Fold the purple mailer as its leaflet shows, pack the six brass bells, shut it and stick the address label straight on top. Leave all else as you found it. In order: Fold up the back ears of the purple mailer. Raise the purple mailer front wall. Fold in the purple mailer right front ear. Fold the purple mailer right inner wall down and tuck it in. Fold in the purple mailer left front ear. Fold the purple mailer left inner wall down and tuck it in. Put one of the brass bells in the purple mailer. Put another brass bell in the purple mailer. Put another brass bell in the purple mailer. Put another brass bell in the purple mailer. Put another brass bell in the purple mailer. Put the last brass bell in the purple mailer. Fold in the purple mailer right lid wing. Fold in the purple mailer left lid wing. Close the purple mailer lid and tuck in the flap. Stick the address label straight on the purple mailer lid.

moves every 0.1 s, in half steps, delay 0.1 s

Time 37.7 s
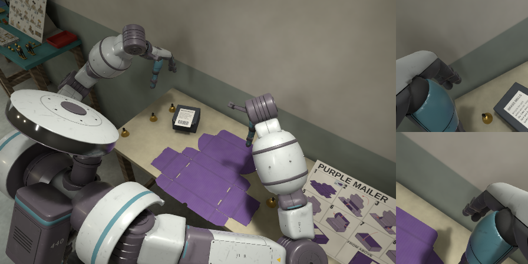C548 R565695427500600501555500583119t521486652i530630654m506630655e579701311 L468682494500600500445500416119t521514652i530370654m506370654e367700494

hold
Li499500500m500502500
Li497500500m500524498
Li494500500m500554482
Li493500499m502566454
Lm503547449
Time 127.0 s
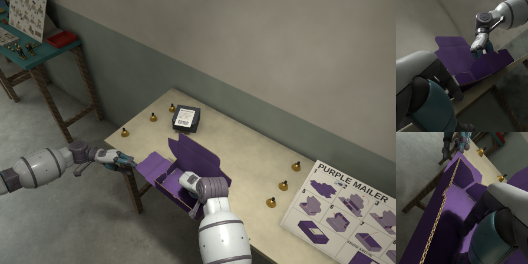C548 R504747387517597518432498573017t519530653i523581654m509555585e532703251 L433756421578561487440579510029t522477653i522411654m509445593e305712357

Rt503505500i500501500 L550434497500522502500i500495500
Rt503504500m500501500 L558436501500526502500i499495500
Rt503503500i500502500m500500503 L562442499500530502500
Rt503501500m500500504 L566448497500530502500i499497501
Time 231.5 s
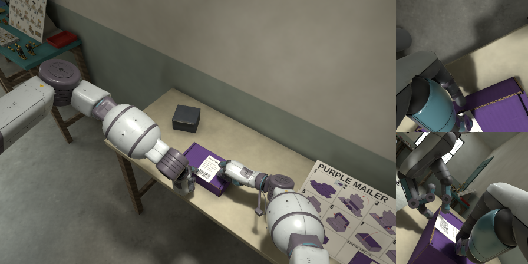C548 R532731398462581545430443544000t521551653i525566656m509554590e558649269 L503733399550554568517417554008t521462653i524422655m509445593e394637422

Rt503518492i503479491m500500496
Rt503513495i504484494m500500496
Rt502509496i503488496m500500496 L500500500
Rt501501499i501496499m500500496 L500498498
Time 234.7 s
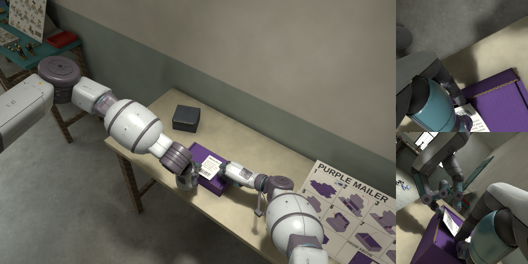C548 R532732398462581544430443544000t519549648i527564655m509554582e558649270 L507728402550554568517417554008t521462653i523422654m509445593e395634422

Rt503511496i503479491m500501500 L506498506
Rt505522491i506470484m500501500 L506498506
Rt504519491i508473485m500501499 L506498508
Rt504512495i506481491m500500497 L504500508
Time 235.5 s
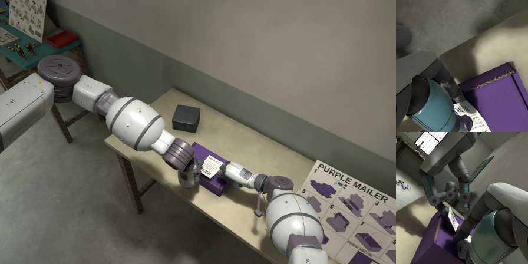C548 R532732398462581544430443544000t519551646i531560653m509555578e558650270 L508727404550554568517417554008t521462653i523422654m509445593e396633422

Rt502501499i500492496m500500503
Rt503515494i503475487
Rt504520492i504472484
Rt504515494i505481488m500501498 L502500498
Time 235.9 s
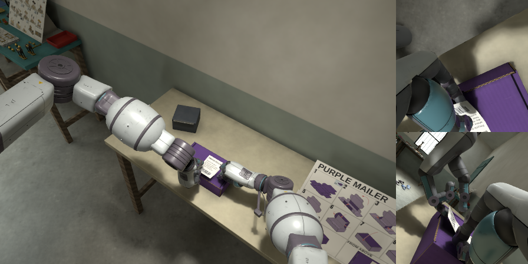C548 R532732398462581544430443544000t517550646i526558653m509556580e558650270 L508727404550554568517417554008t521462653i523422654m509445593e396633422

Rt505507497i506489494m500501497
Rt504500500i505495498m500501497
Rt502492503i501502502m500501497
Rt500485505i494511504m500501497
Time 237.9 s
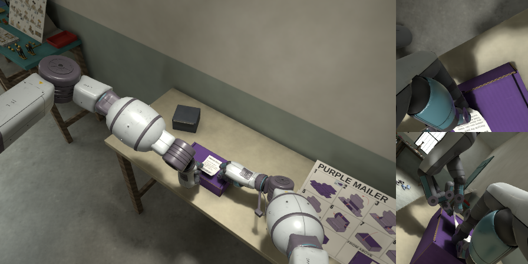C548 R532732398462581544430443544000t520551648i531561654m509554583e558650270 L508727404550554568517417554000t521451654i525432655m509445593e396633422

R498510502t500493502i498501500m500501500 Lt500492498i501506498m500500496
Rt501500500i501491497 Li501507498m500500496
Rt501504498i502487494m500501500 Lm500500496
Rt501503499i501490496m500500498 Lm500500496
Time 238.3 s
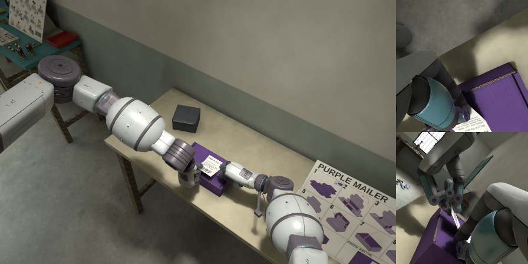C548 R532732398462581545431443544000t519550648i529562655m509555582e558650269 L508727404550554568517417554000t521449653i525432655m509445588e396633422

R498508502t501501499i500493496m500500498 L500500502m500500496
Rt501500500i499494497m500500498 Lt501495498m500500496
Rt500499501i499495498 Lm500500496
Rt500499501
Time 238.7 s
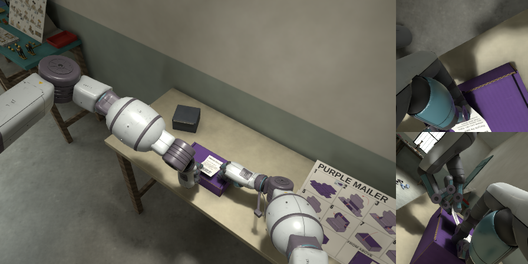C548 R532732398462581545431443544000t520551646i531560654m509555580e558650270 L508727404550554568517417554000t521449653i525432655m509445582e396633422

Ri499495498 L502494506494500504500
Rt500498500 L507486510488500509500
L509478514487500511500t500493498m500499500
L511480513485500513500t500494498
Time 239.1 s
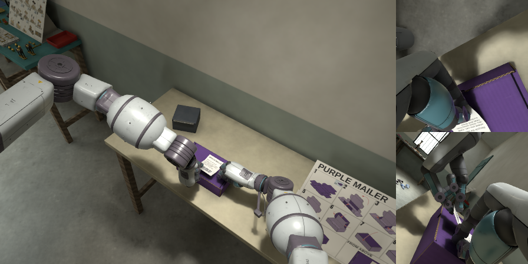C548 R532732398462581545431443544000t519551646i531561654m509555579e558650270 L509725405548558566520420557000t521449653i525433655m509445580e396632422

Rt500498501 L513480515483500513500
Ri500496499 L513480515483500513500i501506498
Rt500498501 L511484517485500511500
L511488515487500511500
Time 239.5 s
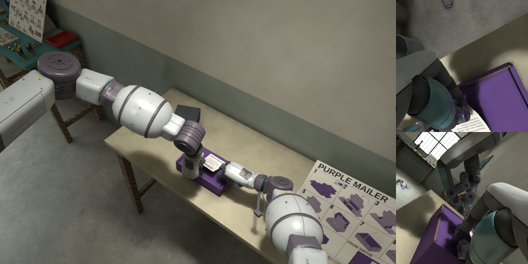C548 R532732398462581545431443544000t519551646i531561654m509555579e558650270 L511721407542571557527430567000t521449653i525433655m509444580e399629422

L509492514490500509500
Ri499497498 L508494508492500506500
hold
L502500502
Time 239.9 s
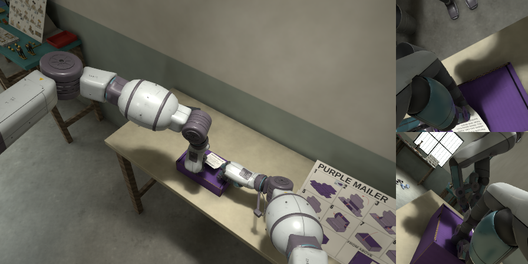C548 R532732398462581545431443544000t519551646i531560654m509555579e558650270 L512720409538576552531436571000t521449653i525433655m509444580e401629421

L500502502
hold
hold
Ri500497499
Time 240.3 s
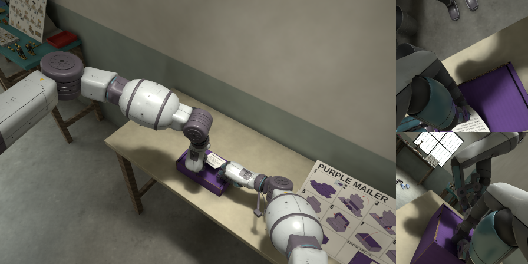C548 R532732398462581545431443544000t519551646i531561653m509555579e558650270 L512720410538577552531437571000t521449653i525433655m509444580e401629421

hold
hold
hold
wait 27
R504484502t500498500i499498499 L496508494502498498500
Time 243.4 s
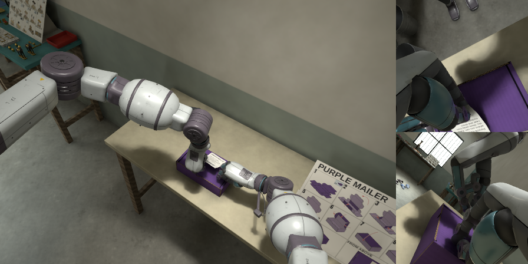C548 R532732398462581545431443544000t519551646i532561654m509555579e558650270 L512720409538577552531437571000t521449653i525433655m509444580e401629421

R506466506498500498500t500494501i498505502m500499505 L493516488506496496500e496498502
R501458516490500493500t499486504i497517504m500499511 L491522488506496496500
R489468525481500487500t500485505i497521504m500501510 L491520488506498496500
R482480533475502481500t500491504i497515502m500501508 L491522490506498496500
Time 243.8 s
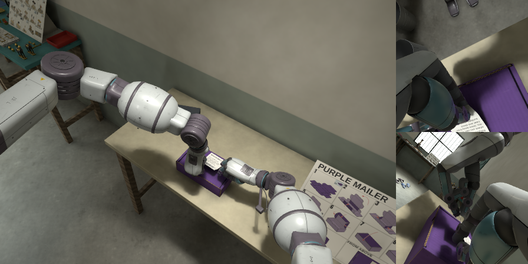C548 R533727399464583542430446546000t519545647i530567656m509554584e559645270 L512722408538574555528434570000t521449653i525433655m509444580e400629421

R480492535471502480500t501497502i498506499m500500505 L494522492504498496500
R478496535471502478500t501501502i498500499 L496522494504498498500
R478496535471502478500t501502501i498498499 L496518496
R478494535471502478500t501502501i498498499 L498510496
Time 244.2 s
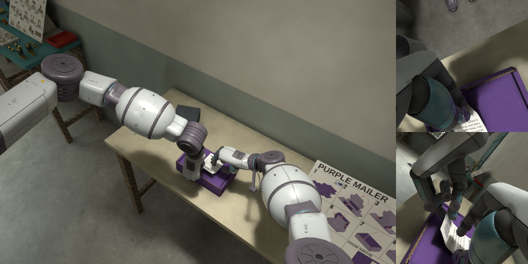C548 R529725406476594526424465555011t519535651i527580657m509555593e557631283 L510727406539571558525431568000t521449653i525433655m509444580e400632421

R478496535469502478500 L498504498500500498500
R478496535469502476500t501502500i499499499
R480496535473502477500t501501501e446450581
R487496523483502485500t501501501i499499500e466474548
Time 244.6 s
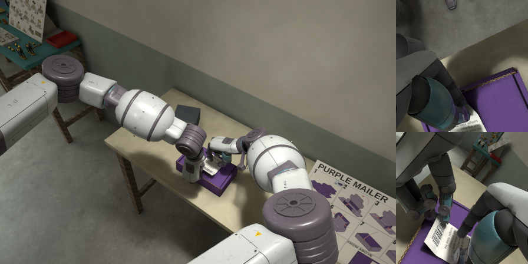C548 R525725412491600505422490561008t520538652i525578656m509555593e548616301 L510728406540571559524430568000t521449653i525433655m509444580e399633421

hold
Rt501501500
Rt501501500i500499499
hold
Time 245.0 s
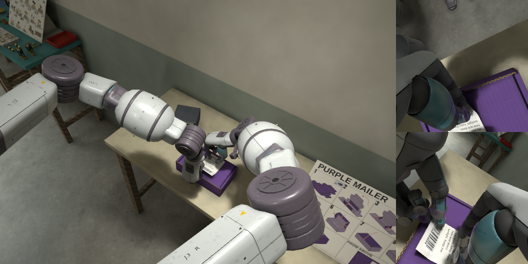C548 R524724415498600498422500563007t521539653i524577656m509555593e544612307 L510728406540571559524430568000t521449653i525433655m509444580e399632421

Rt500501500
R498502500
R498502500 L498500500
hold
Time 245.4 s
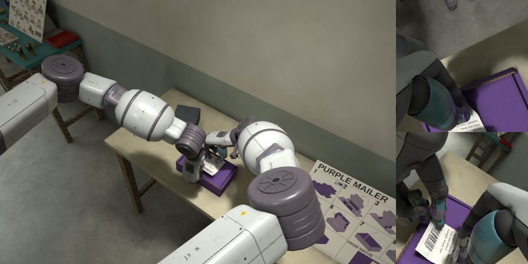C548 R524724415498600498422500562005t521540653i524576655m509555593e544613307 L510728406540571558524430568000t521449653i525433655m509444580e399632421

hold
hold
R507512514e496526508 L500502500500498500500
R515522525e493548514 L500504500500496500500
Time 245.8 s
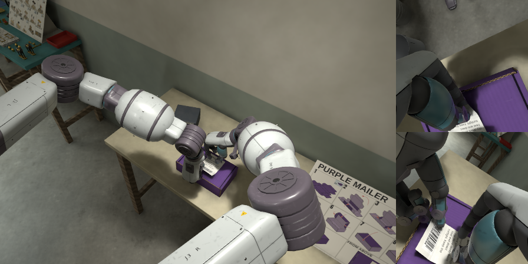C548 R524724415498600498422500562005t521540653i524576655m509555593e544613307 L510728406540571558524430568000t521449653i525433655m509444580e399632421

R517530525e489550519 L502506500
R513528519500500500500e489536515 L502504502500498500500
R505526510
R500526502 L500502498
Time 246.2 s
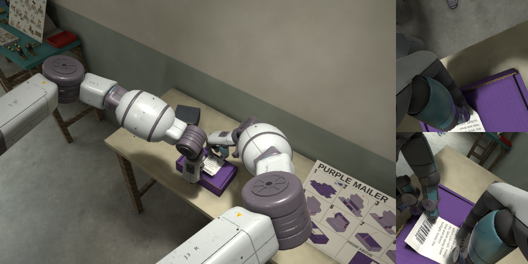C548 R527730420497600497422500562005t521540653i524576655m509555593e541623311 L510729406538571559523430568000t521449653i525433655m509444580e400633421

R502520498 L500500498
Rt500503499i500501500m500500499 Lt501492498i501507498
R502520498t500506498i500497499m500500497 Lt501491497i501509497m500500499
Rt501509497i501493498m500499496 Lt502489497i502510497
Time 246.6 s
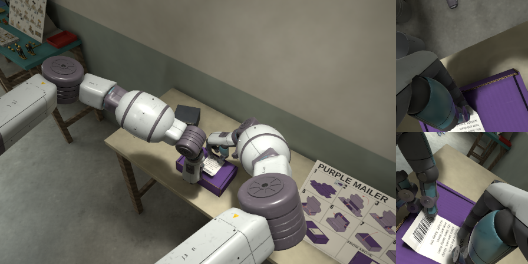C548 R527731420497600498422499562005t521540653i524576654m509555593e541624311 L510729406539571559523430568000t521449653i525433655m509444580e400633421

Rt501512497i501490497m500499496 Lt501492497i501508497
Rt501509498i501491498m500500496 L502496502t500497499i500503499
Ri501492498m500500496 L504494504t500501500i500499500m500500501
R506518494t500502500m500500496 L504492506t500501500
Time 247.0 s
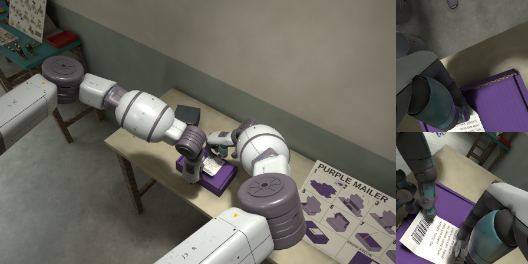C548 R526731421497600498422498562000t523551650i525571652m509554588e541624311 L510729406539571559523430568000t521449653i525433655m509444579e400633421

Rt499487504i499507503m500500503 L504494504t500501500i500499500
Rt499487503i499508503m500500503 L504496502t500502500i500499500
Ri498509503m500500503 Lt500504500i499498499
Rt499494501i498509503m500500503 Lt500508500i499493499m500501504
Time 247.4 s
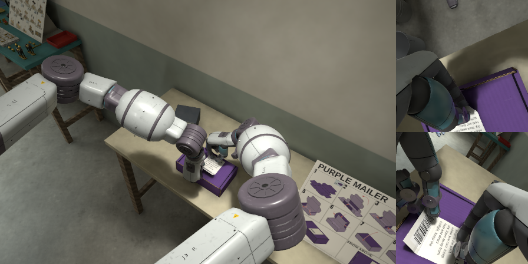C548 R526731420497600498422498563000t522543653i524573654m509554589e541624311 L510727407538571559523430568000t521451653i525430655m509444580e400632421

Rt499496501i498509503 Lt501508500i499491499m500500503
Rm500500503 Li499491499m500503506
Ri499510502 L500500498i499492500m500502506
R502502502500500500500t500499500i498511502m500500502 L502502506t500501500i500500501
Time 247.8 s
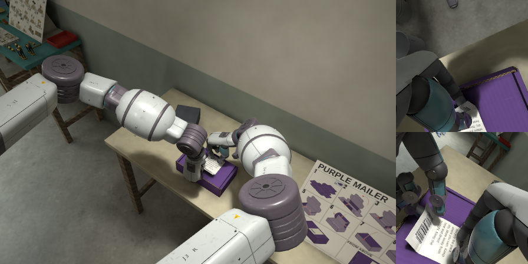C548 R527730420497600498422498562004t521539653i524573655m509554591e541624311 L510727406539571559523430568004t521459653i524422654m509445584e400632421

Li500503501m500500503
Rt501500500i499508501 Li500504501m500500503
Rt500501500
R498504500i499502500 Lm500499502
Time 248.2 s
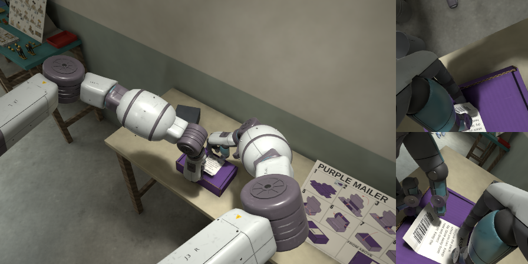C548 R527730420496600498422498562009t521538653i523581656m509554593e542624310 L511728407538571559523430568004t521459653i523423655m509447590e400632421

R498506500t500501500i500501500 Lm500499502
R500516498498500496500t500501500i500499500 L500502498
R498522496i500498499 L500500496m500499501
R498522492i500497499 L502500498
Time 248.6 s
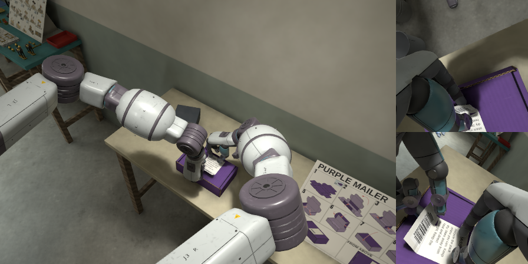C548 R527730420497600498422499562008t521539653i523582656m509554593e541624311 L511727407539571559523430568004t521460653i523424655m509446592e400632421

R497522488i500497499 L502500502
R493522484i501496500
R489522479t502500500i501495499
R487522477
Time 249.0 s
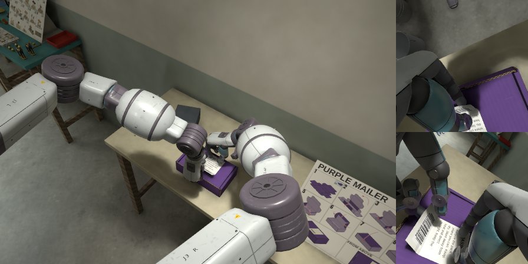C548 R526730420498600498422499563006t519540653i523580655m509554593e542623310 L510727407539571559523430568005t521460653i524424655m509446593e400632421

R487520475t503499500i500496499 L502500502
R487520477t504498501
R487518479t505497501
R489518481498498500500t506496502i500501501
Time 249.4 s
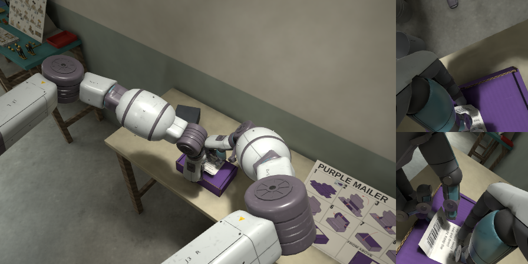C548 R523731416498600498422500562001t519542652i524574654m509554593e544620307 L511727407539571559523430568005t521460653i524424655m509446593e400632421

R491518482t505496501
Rt504496501i499503501
Rt503496501
Ri499504501
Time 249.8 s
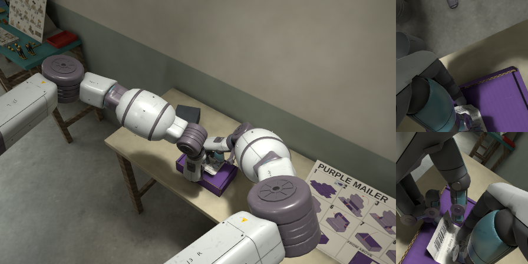C548 R522731414499600498422500562003t523540653i524573654m509554593e544619306 L511727407539571559523430568005t521460653i524424655m509446593e400632421

Rt501497501i499505501
hold
Rt500497501i499506502
L504502502
Rt499497501i499506502
Ri499507502
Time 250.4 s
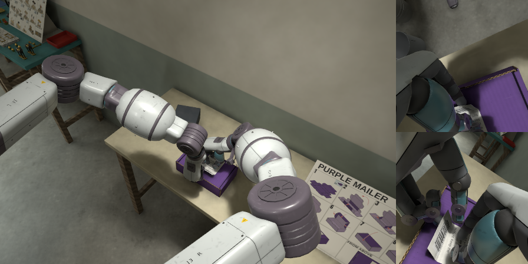C548 R522731414498600498422500562004t523539653i524574655m509554593e544619306 L511727407539571559523430568005t521460653i524424655m509446593e400632421

Ri499508501
Rt498497500
Ri499508501
R498520496t498497500
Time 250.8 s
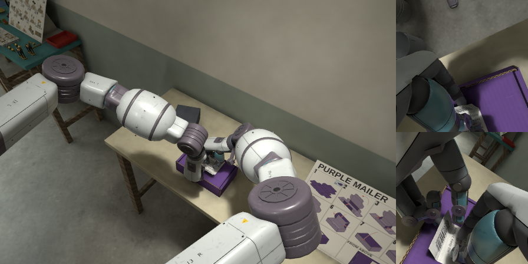C548 R522731413498600498422500562004t523540653i524575655m509554593e545619306 L511727407539571559523430568005t521460653i524424655m509446593e400632421

R498522494i499508502 L500500502
L498500498
R498522494498500500500t498498501 L498498496
L496498494
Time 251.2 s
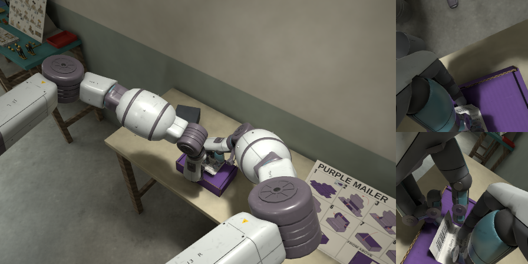C548 R522731413498600498422500562005t522539653i524575654m509554593e545619306 L511727406539571559523430568005t521460653i524424655m509446593e400632421

Rt498498501i499508502 L496496496
Ri499508502 L496498494
L496496494
Rt498497500
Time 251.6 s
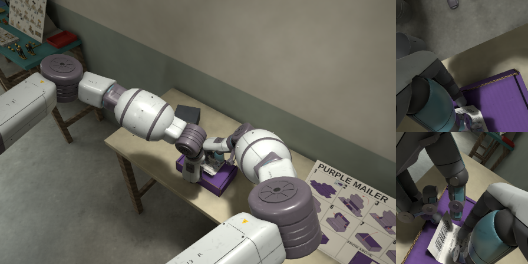C548 R522731413498600497422500562004t521540653i524576655m509554593e545619306 L510726405539571559523430568005t521460653i524424655m509446593e399632421

hold
hold
hold
R507520510i499509502 L474486497t500501500
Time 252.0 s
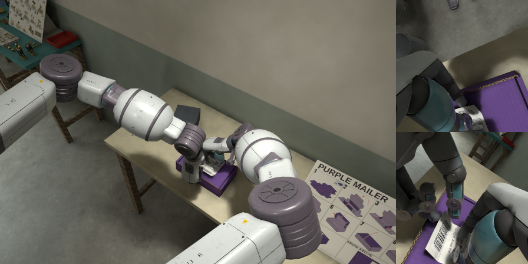C548 R522731413498600498422500562005t521539653i524576655m509554593e545619306 L509725404539571559523430568005t521460653i524424655m509446593e399631421

R515518521 L448468495t500505500i500496500
R522516529t498499501i498509502 L434458494t500508500i499493499
R524516533 L434462494t500510500i499490499e445468513
R524518531 L436464493t500511500i498489500
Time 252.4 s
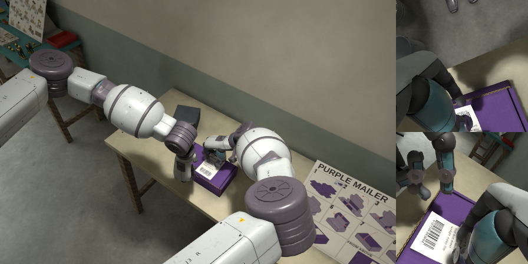C548 R524731416497600497421500562008t520538654i524578656m509554593e543621308 L500719403539570560523430568011t521464653i523420655m509446593e391628424

R521518525t500501500 L438460493t500510500i499490500
R515520515t500501499i498505500 L436464493t500507500
R508520506i498504500 L440464495
R500520494i498503500 L462480498
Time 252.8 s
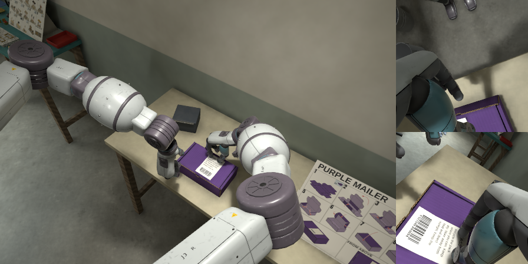C548 R527730421497600497421499562007t521539654i524580656m509554593e540625312 L486711401539570560523430568029t521476653i522408654m509446593e377622426

R493520484i498502501 L488494501500498502500
R487520477t500501500i499501500
R485520473i499500500
R482520471
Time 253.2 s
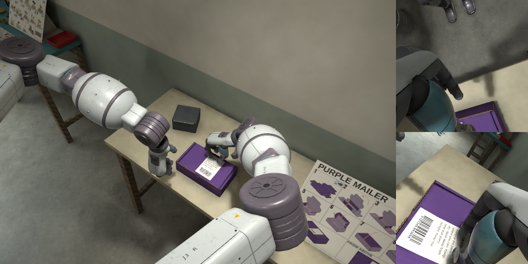C548 R525730419497600498422499562007t521539653i523580656m509554593e543622309 L481708400538570560522430568030t521477653i522407654m509446593e373621427

R482520471i499499500
R480520471i499498500
R483520473t501500500
R485518473i499499500
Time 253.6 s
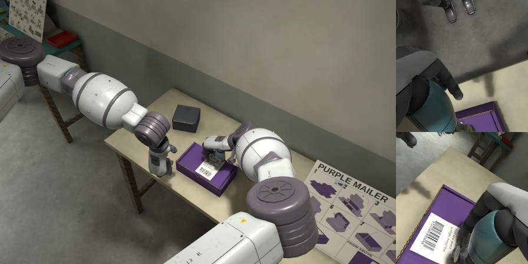C548 R522731415498600498422499563005t520540653i523578655m509554593e544620306 L481708400538570560522430568030t521477653i522407654m509446593e373621426

R484518471
R482518471t501499500
R480518471i499500500
R482518471
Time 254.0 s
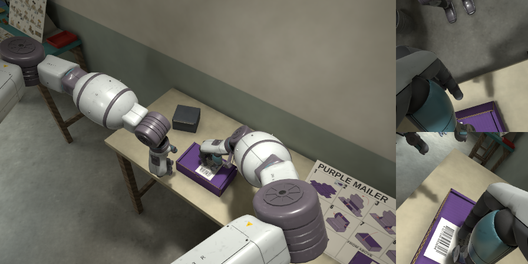C548 R519731410498600498422499563004t521540653i524576655m509554593e547617303 L481708400538570560523430568030t521477653i522407654m509446593e373621426

R483518473
R483518473
R483518473
R489516481
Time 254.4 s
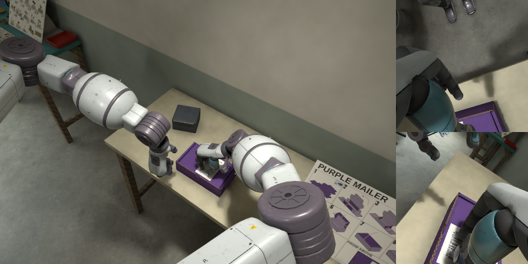C548 R516731406498600498422500562004t521540653i524575655m509554593e548615301 L481708400538570560522430568030t521477653i522407654m509446593e373621426

R495516488i499502501
Ri499503501
Rt500500501
hold
Ri499504501
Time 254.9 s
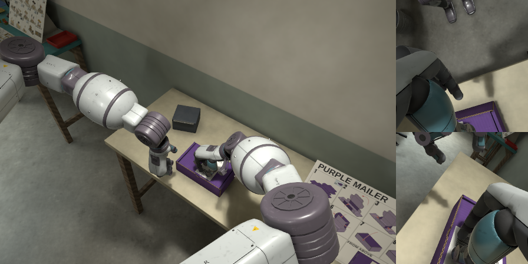C548 R514731404498600498422500562004t522540653i524575655m509554593e548614300 L481708400538570560522430568030t521477653i522407654m509446593e373621426

R498514494t500498500i499504501
R498496496t500494499i498508500
R502474492t500489500i497513500
R511450481t500489500i497515499
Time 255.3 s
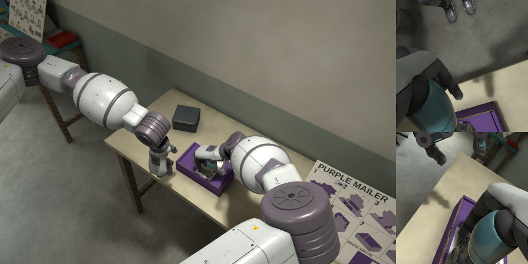C548 R514730403498600497422500562009t521537653i523580655m509554593e548613300 L481708400538571560523430568030t521477653i522407654m509446593e373621426

R522440467t500489500i499510499
R526440457t500491500i499506500e523464447
R528442454i500502500e525470441
R528444456e521466443
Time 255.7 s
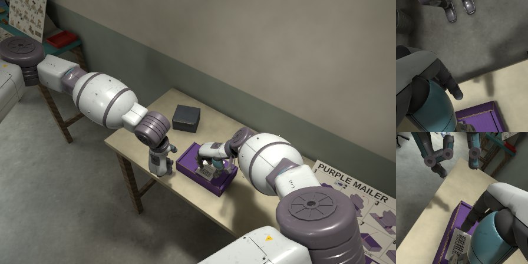C548 R519718396499600498422500562029t521524653i521593655m509554593e552605292 L481707400538570560522430568030t521477653i522407654m509446593e373621426

R528444458t500499500e517464445
R526444459e521480439
R524444461e521490437
R517468473e512494461
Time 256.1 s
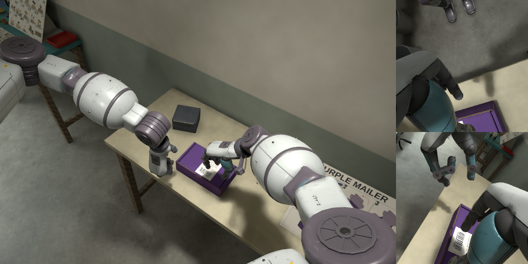C548 R524705388499600498422500562030t521523653i522593655m509554593e556598279 L481708400538570560522430568030t521477653i522407654m509446593e373621427

R507488490
hold
hold
hold
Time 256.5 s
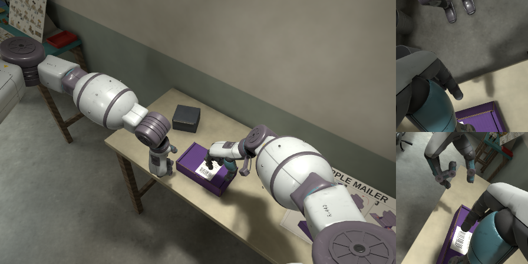C548 R526703385498600497422500562030t521523653i522593655m509554593e558597274 L481708400538570560523430568030t521477653i522407654m509446593e373621427

hold
R502500498
R504500498
hold
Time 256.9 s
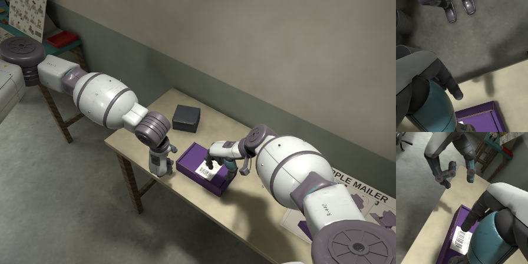C548 R526702385498600497422500562030t521523653i522593655m509554593e558597274 L481708400538570560523430568030t521477653i522407654m509446593e373621427

hold
hold
hold
hold
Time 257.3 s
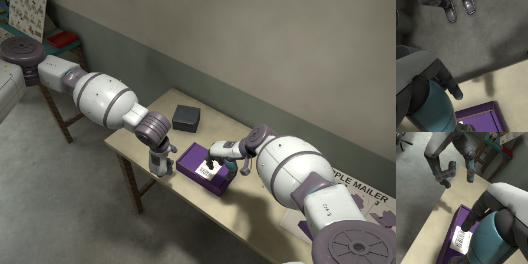C548 R526702385498600497422500562030t521523653i522593655m509554593e558597274 L481708400538570560523430568030t521477653i522407654m509446593e373621427

hold
R500502500
hold
hold
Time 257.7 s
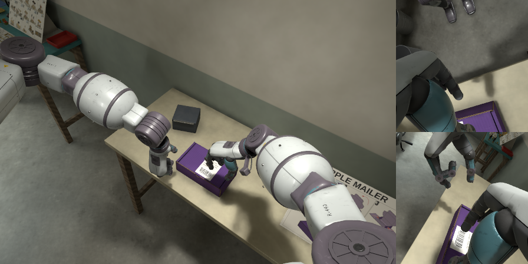C548 R526703385498600497422500562030t521523653i522593655m509554593e558597274 L481708400538570560523430568030t521477653i522407654m509446593e373621427

hold
hold
hold
hold
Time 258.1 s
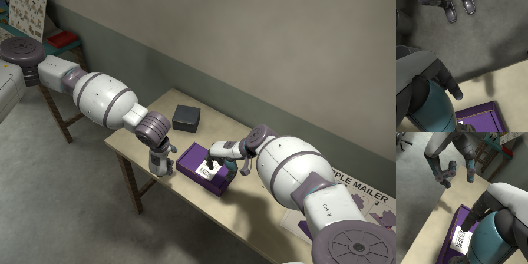C548 R526703385498600497422500562030t521523653i522593655m509554593e558597274 L481708400538570560523430568030t521477653i522407654m509446593e373621427

done
